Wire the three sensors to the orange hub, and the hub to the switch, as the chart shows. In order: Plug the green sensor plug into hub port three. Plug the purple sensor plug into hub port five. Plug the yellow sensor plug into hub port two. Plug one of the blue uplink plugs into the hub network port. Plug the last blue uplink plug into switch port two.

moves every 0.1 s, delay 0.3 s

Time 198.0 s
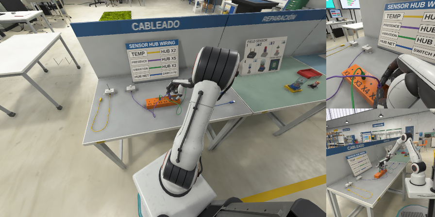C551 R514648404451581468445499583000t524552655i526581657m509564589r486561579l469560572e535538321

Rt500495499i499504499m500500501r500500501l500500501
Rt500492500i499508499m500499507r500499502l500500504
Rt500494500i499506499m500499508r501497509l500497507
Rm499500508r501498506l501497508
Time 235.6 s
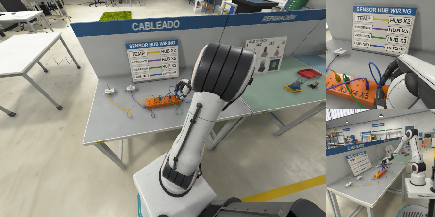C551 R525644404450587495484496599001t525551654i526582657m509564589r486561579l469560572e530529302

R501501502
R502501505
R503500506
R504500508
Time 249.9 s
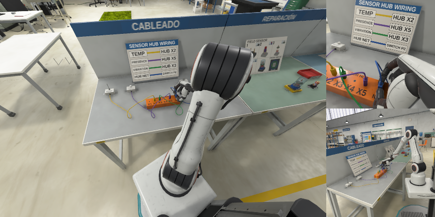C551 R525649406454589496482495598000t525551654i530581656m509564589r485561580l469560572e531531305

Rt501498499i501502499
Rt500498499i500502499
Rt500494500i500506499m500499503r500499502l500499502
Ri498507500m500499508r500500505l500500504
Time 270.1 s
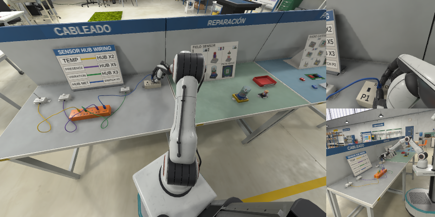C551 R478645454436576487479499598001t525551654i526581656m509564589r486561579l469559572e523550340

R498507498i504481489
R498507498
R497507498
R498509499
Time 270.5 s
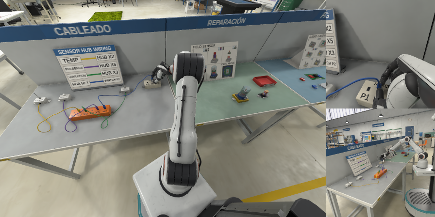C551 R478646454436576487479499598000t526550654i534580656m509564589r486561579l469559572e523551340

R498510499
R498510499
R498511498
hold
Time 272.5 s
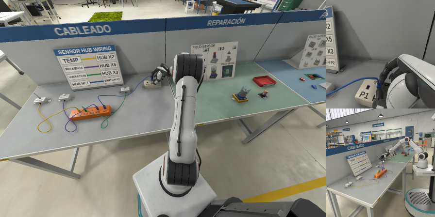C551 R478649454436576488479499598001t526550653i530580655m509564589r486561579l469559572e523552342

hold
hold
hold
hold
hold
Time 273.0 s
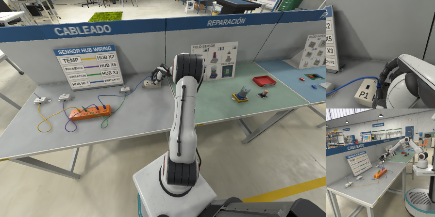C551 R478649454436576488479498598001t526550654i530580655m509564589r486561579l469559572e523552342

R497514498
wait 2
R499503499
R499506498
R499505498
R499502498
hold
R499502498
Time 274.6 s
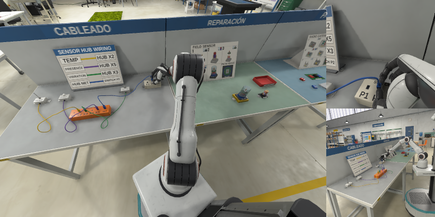C551 R478649454436576487479499598001t525550654i530580656m509564589r486561579l469559572e523552341

Rt501510495i499490495
R499498499t500499500i500499500
Ri500501500
Rt501498500i501502500
Rt501498500i501502500
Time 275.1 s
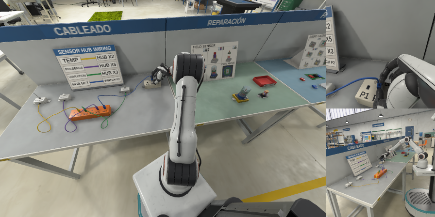C551 R478648453436576487479499598001t524550654i529580656m509564589r486561579l469559572e523552341

Rt500498500i500502500
Rt500494500i498508500m500498506r500498505l501498504
Rt500496500m500499508l500498504
R501499499i497505500m499500508r500497510l501497508
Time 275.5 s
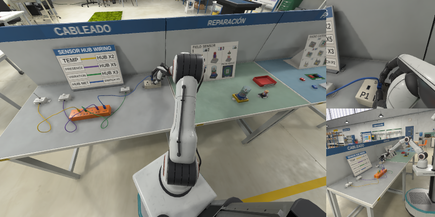C551 R477648453436576487479499598005t525547655i530583656m509564589r486561579l469559572e523552341

Ri497501500m499500508l501498506
Ri497500500m500499507r500500505l501500505
R500498499m500499506r500500503l500500502
Rr500500503l500500503
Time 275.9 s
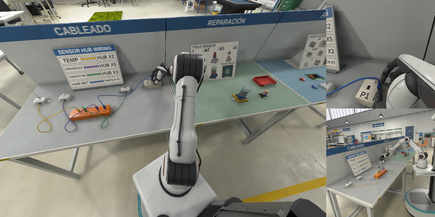C551 R478648453436576487479499598012t524543655i527590656m509563599r486558589l469556580e523552341

R501497499
R503495499m500500501r500499502l501500502
R505492500
R506489500
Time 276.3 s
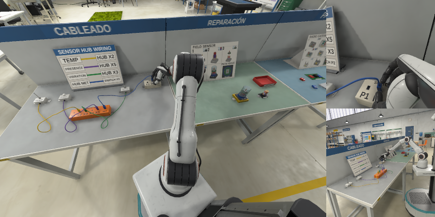C551 R478648453436576487479499598012t525543655i525590656m509562605r486558592l469556584e523551341

R507487500r500500501
R508486501
R508487501
R506490500
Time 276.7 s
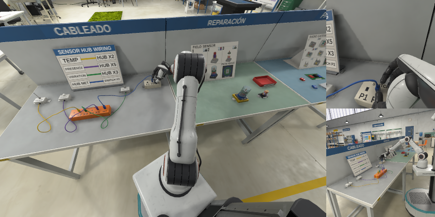C551 R480644454436576487479499598012t525543655i525590656m509562605r486557593l470556584e524550340

hold
hold
hold
hold
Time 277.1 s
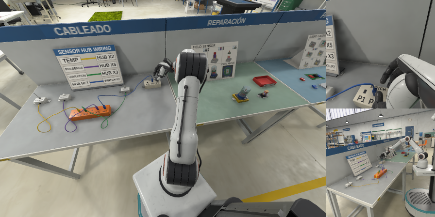C551 R483640455436576487479499598012t525543655i525590656m509562605r486557594l470556584e525550339

hold
hold
R499498498
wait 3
R502491499501501500500t499494500i499506500
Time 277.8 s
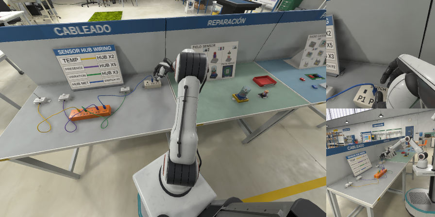C551 R482640454436576487479499598012t525543655i525590656m509562605r486557594l470556584e525549339

R504481498503501500500t499493500i499507500
R505472496504501499500
R505467493504501499500
R506463488504501499500
R507461484504501499500
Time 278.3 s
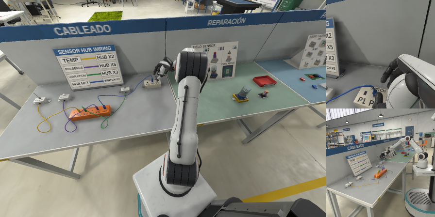C551 R484635454436576490480497598020t524538655i524596656m509562605r486557594l470556584e524546335

R508461479504501500500
R507463476503501500500
R506467476503501500500
R505472478503501499500
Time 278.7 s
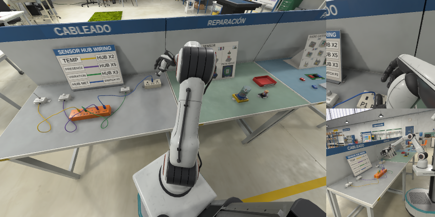C551 R486619449437578496483490598022t523536655i524597656m509562605r486557594l470556584e524537322

R504479482
R503484487501500500500
R502492493
R501497498500499500500
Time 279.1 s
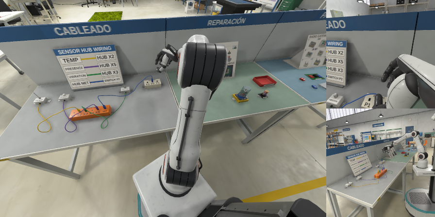C551 R489606440438578503485485598022t523536655i524597656m509562605r486557594l470556584e523531309

hold
hold
hold
hold
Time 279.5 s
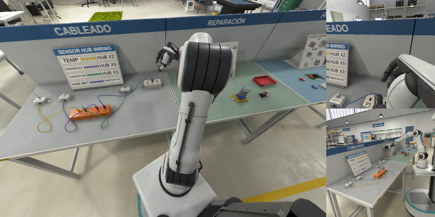C551 R490603438438578503485484598022t523536655i524597656m509562605r486557594l470556584e523530307

hold
hold
hold
hold
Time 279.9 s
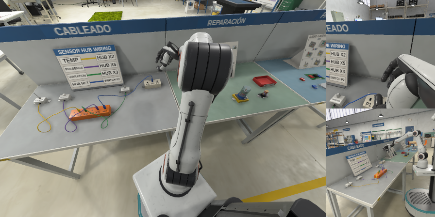C551 R490603438437578503485484598022t523536655i524597656m509562605r486557594l470556584e523531308

hold
hold
hold
hold
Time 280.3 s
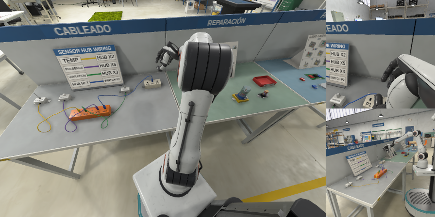C551 R490603438437578503485484598022t523536655i524597656m509562605r486557594l470556584e523531308

done
